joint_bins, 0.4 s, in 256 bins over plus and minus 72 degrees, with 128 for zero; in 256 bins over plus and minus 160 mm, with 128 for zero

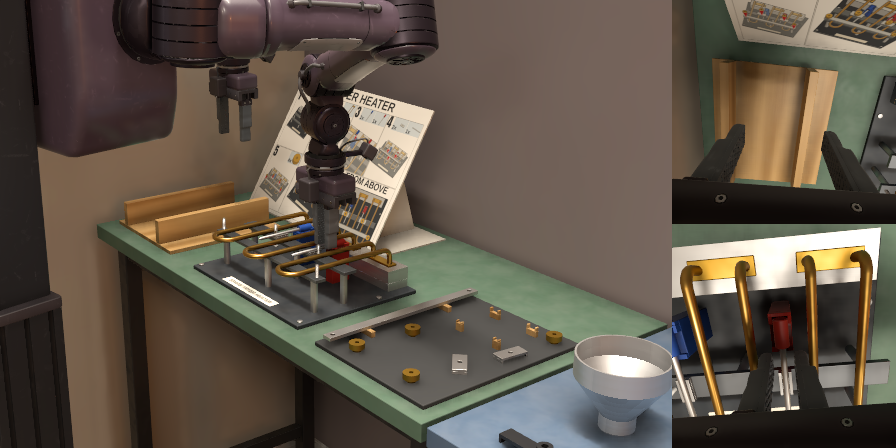R joints 87 24 -112 93 -67 -5 -12, 456 -90 90, 0 0 -100, -17 -99 0, 19. L joints 101 36 -118 70 -72 15 -65, 585 286 191, 0 0 -100, -17 -99 0, 70. Torso joints 793. Base. Camera -755 -1248 702, 69 65 -33, 68 -73 0

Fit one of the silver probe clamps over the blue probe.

132 130 131 132 123 130 130 43 128 128 128 128 128 128 128 161 128 128 128 128
